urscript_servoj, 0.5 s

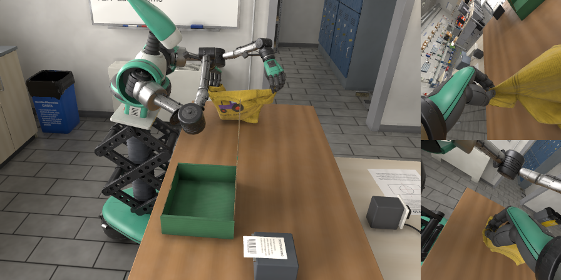R joints 82 36 -49 131 92 -86 11, 331 5 1004, -6 -1 -100, 18 98 -2, 0, tips 18 43 123, 21 57 126, 5 56 126, -13 49 122, -28 51 110. L joints 93 21 -56 72 82 -76 -34, 640 15 1005, 21 1 -98, -26 97 -5, 0, tips 16 -46 122, 20 -58 126, 4 -55 124, -13 -51 122, -28 -53 110. Torso joints 180. Base. Camera 484 -1538 1597, -8 87 -49, 100 9 1
servoj([1.4247, 0.6301, -0.8589, 2.2780, 1.6082, -1.5031, 0.1864]) # right
rq_move(255) # right
set_thumb([0.018, 0.043, 0.123]) # right
set_index([0.021, 0.057, 0.126]) # right
set_middle([0.005, 0.056, 0.126]) # right
set_ring([-0.013, 0.049, 0.122]) # right
set_little([-0.028, 0.051, 0.110]) # right
servoj([1.6148, 0.3745, -0.9808, 1.2596, 1.4330, -1.3208, -0.5923]) # left
rq_move(255) # left
set_thumb([0.016, -0.046, 0.122]) # left
set_index([0.020, -0.058, 0.126]) # left
set_middle([0.004, -0.055, 0.124]) # left
set_ring([-0.013, -0.051, 0.122]) # left
set_little([-0.028, -0.053, 0.110]) # left
set_torso([0.180])
set_base([0.000, 0.000, 0.0000])

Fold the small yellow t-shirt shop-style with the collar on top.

servoj([1.5105, 0.5516, -0.8399, 2.1964, 1.6632, -1.5505, 0.2129]) # right
set_thumb([0.021, 0.079, 0.100]) # right
set_index([0.019, 0.032, 0.114]) # right
set_middle([0.005, 0.042, 0.118]) # right
set_ring([-0.013, 0.050, 0.121]) # right
set_little([-0.028, 0.052, 0.110]) # right
servoj([1.6690, 0.3952, -0.9736, 1.2647, 1.4517, -1.3372, -0.6001]) # left
set_thumb([0.021, -0.079, 0.100]) # left
set_index([0.020, -0.034, 0.114]) # left
set_middle([0.005, -0.045, 0.119]) # left
set_ring([-0.013, -0.052, 0.122]) # left
set_base([0.000, 0.000, 0.0001])
